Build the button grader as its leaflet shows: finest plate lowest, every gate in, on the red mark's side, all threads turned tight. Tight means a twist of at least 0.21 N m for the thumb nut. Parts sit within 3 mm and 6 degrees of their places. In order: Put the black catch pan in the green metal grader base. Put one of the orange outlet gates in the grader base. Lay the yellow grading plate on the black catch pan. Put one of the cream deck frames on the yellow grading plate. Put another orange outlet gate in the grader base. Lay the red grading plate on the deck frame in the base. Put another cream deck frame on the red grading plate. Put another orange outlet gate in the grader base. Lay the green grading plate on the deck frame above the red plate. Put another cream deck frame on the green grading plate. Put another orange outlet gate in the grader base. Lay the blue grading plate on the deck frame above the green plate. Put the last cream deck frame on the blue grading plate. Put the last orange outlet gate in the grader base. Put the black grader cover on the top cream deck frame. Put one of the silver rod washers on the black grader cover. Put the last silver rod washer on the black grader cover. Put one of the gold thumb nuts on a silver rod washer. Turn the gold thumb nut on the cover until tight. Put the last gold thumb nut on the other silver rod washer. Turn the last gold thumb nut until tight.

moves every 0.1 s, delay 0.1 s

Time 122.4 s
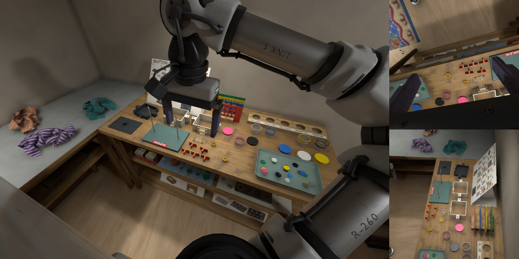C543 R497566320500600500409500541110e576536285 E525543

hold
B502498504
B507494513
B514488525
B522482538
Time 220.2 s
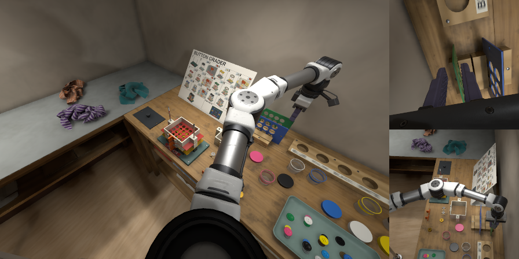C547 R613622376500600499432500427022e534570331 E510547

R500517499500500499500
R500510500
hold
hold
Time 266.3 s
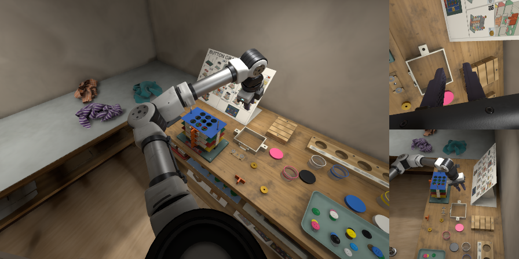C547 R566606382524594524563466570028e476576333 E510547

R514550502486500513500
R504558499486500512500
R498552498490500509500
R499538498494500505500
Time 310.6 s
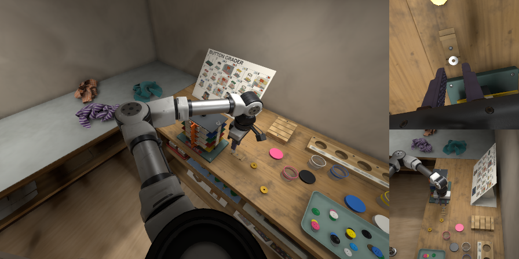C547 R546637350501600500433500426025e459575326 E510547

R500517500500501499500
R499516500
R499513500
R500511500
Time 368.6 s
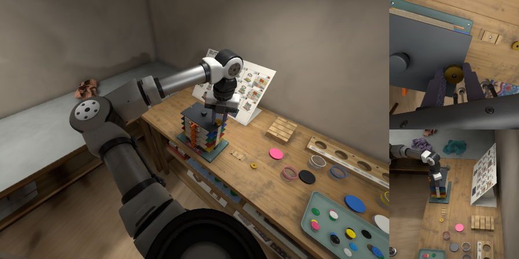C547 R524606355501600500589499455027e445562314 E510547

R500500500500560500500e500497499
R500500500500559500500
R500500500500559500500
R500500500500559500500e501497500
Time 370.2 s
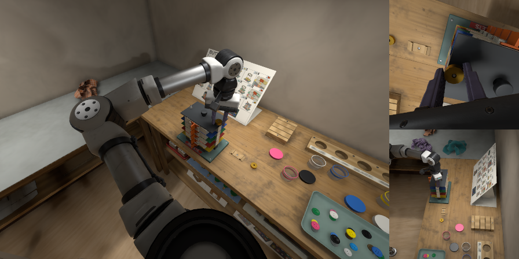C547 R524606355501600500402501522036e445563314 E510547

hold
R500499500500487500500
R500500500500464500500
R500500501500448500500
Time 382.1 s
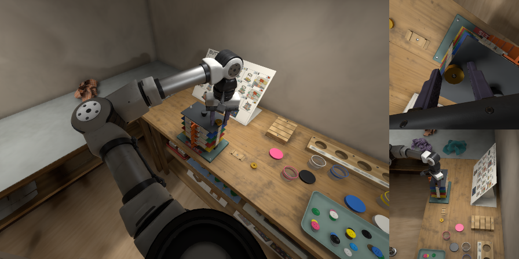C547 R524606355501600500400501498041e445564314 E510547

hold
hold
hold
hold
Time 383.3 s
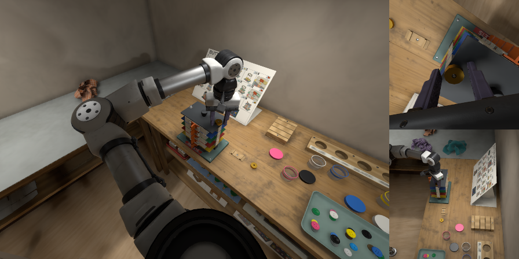C547 R524606355501600500400501498041e445564314 E510547

hold
hold
hold
hold
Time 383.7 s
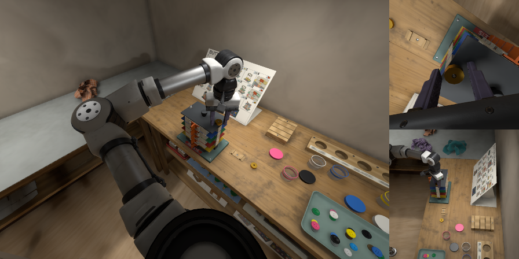C547 R524606355501600500400501498041e445564314 E510547

hold
hold
hold
hold
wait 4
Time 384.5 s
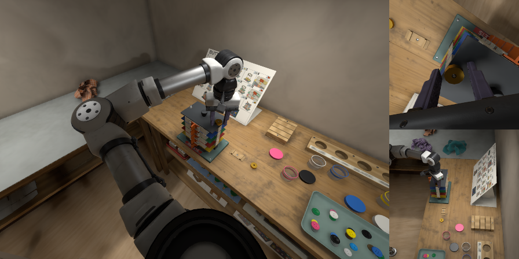C547 R524606355501600500400501498041e445564314 E510547

hold
hold
hold
hold
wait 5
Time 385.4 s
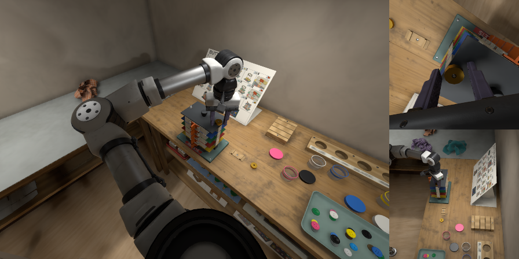C547 R524606355501600500400501498041e445564314 E510547

hold
hold
hold
hold
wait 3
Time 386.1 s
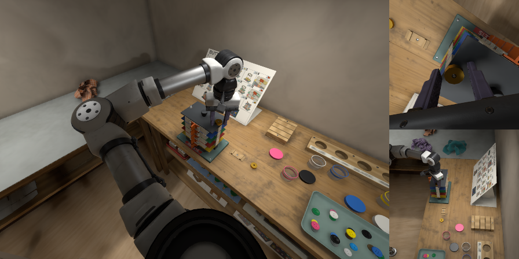C547 R524606355501600500400501498041e445564314 E510547

R500489500e501485497
R503481499500497500506e503472495
R514486492500486500500e508474499
R527499485500474500500e514481505
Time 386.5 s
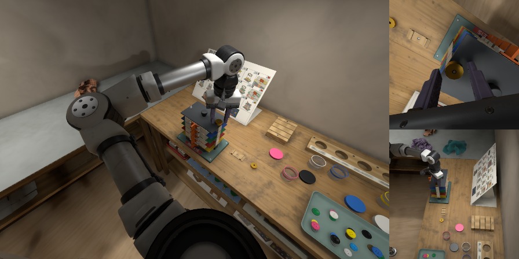C547 R525602354501600500400501494041e446556313 E510547

R537510480500465500500
R541516477500460500500
R542519475500458500500
R542519476500458500500e529497518
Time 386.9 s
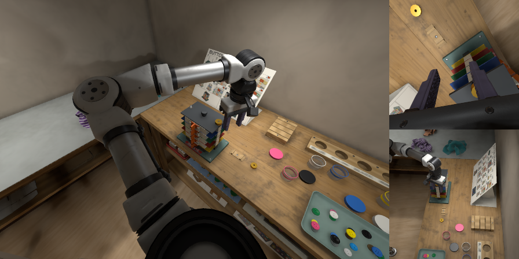C547 R540606346500600500416500445047e456550318 E510547

R543518476500458499500e531505520
R542519476500458499500e533502518
R537523479500457499500e533497514
R531528483500457500500
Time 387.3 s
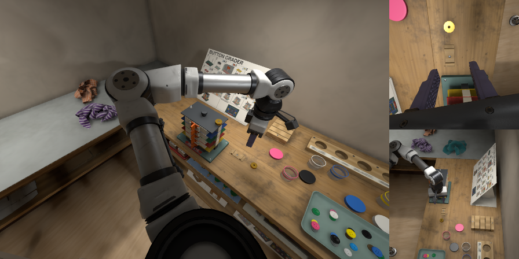C547 R558614336501600500462500407047e470550326 E510547

R519537489500458500500
R509543495500460499500
R503539498500471499500
R500530499500484499500
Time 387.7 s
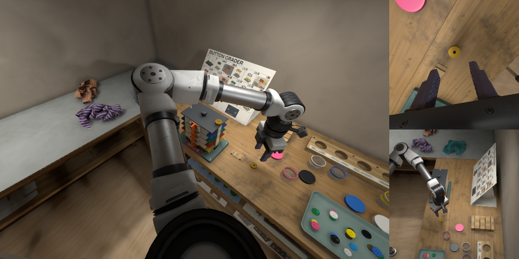C547 R565630331501600499520499402047e477552329 E510547

R500520500500493500500
R500512500500496500500
R500505501
hold
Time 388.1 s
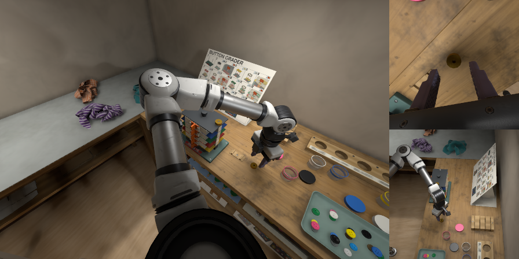C547 R565638331501600499530499405047e478555330 E510547

R500500500
hold
R500500500
hold
hold
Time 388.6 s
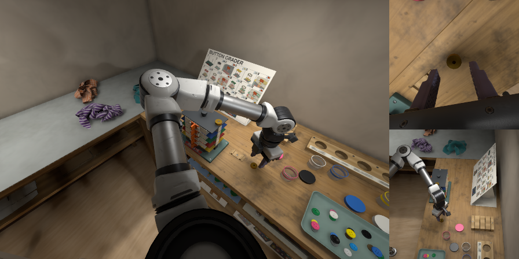C547 R565638331501600499530499405047e478555330 E510547

hold
hold
hold
hold
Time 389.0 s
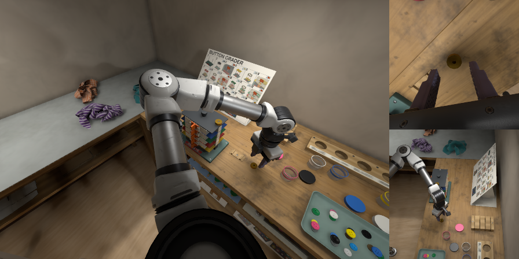C547 R565638331501600499530499405047e478555330 E510547

hold
hold
hold
R500506500500501500500
R500512500501503500500
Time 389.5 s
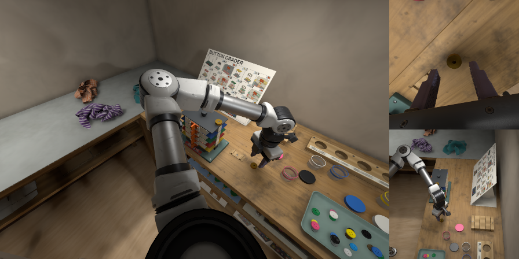C547 R565639332501600499530499405047e478555330 E510547

R500518500500504500500
R499521500500503500500
R499520500
R500517500
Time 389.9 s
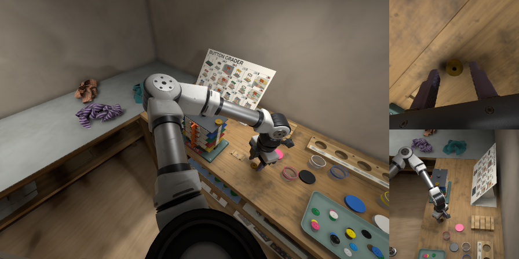C547 R565647331501600500526499403047e479559332 E510547

R501510499
hold
hold
R499499500500500500460
R499500501500500500460
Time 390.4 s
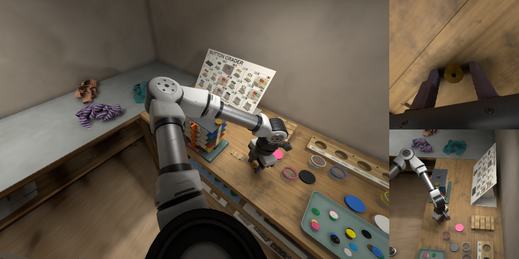C547 R565649331501600500526499403047e479560332 E510547

R500500501500500500460
R500500500500500500463
hold
hold
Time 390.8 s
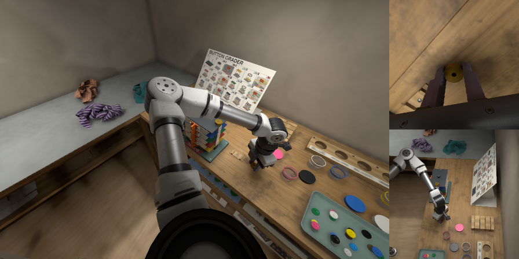C547 R565649331501600500526499403027e479560332 E510547

hold
hold
hold
hold
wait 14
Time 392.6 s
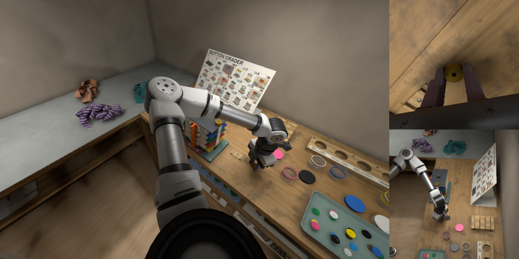C547 R565649331501600500526499403027e479560332 E510547

hold
R500487500500499500500
R500472500500495500500
R500457500500482500500
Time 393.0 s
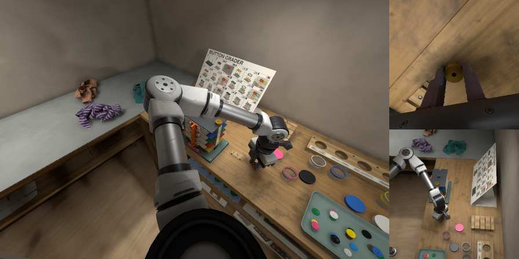C547 R565644331501600500529499404027e478557331 E510547

R501448500500468500500e492481492
R500443500500460500500e491485492
R499444500500458500500e491492494
R496447503500457500500e491493494
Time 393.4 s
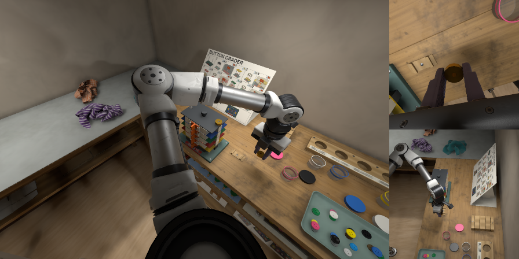C547 R565621331501600500573499431027e475550328 E510547

R492451506499457500500e490495494
R485458510499456500500e486501495
R479465515499456500500e482498492
R471474520500457501500e478490486
